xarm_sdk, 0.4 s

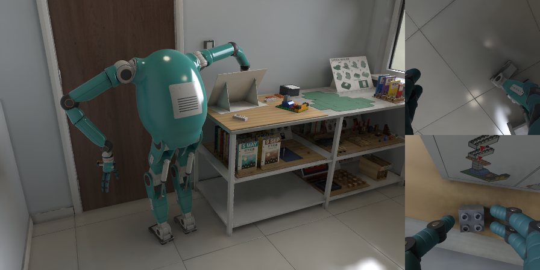R 219 -784 813, -2 0 -100, -13 99 0, 45, tips 0 -32 146, 12 31 147, -12 31 146. L -8 395 521, 0 -1 -100, 67 -75 1, 126, tips 0 75 145, 12 -74 147, -12 -74 147. Base. Camera -1643 853 1480, 77 -51 -38, -56 -83 0
right.set_servo_cartesian([219.3, -784.3, 812.5, 179.8, -1.1, -172.4])
right.set_gripper_position(305)
right.move_thumb(0.0, -31.7, 145.6)
right.move_index(11.5, 30.7, 146.9)
right.move_middle(-11.5, 30.5, 146.1)
left.set_servo_cartesian([-7.6, 395.3, 521.1, 179.5, 0.2, 41.7])
left.set_gripper_position(850)
left.move_thumb(0.0, 75.1, 145.5)
left.move_index(11.5, -74.0, 146.6)
left.move_middle(-11.5, -74.0, 146.6)
base.move(0.0, 0.0, 0.0)

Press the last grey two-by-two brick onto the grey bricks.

right.set_servo_cartesian([219.6, -784.8, 813.2, 179.8, -1.1, -172.4])
right.set_gripper_position(197)
right.move_thumb(0.0, -23.3, 145.5)
right.move_index(11.5, 20.7, 147.0)
right.move_middle(-11.5, 22.2, 146.9)
left.set_servo_cartesian([-7.7, 395.2, 520.8, 179.5, 0.2, 41.7])
base.move(-0.2, 0.0, 0.0)
